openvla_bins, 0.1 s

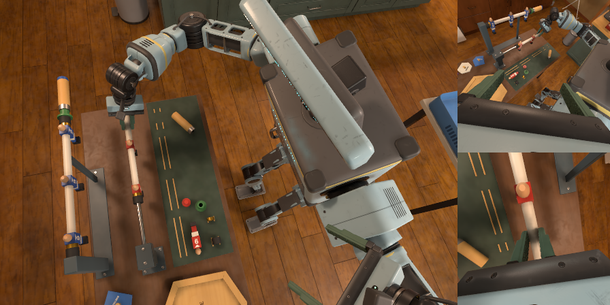R -358 -95 1010, -20 61 77, -93 12 -34, 19. L 152 187 501, -61 -25 75, 62 -74 26, 110. Base. Camera 1075, 9 -36 -93

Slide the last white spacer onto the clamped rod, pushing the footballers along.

128 129 128 128 128 128 76 128 128 128 128 128 128 255 128 128 128
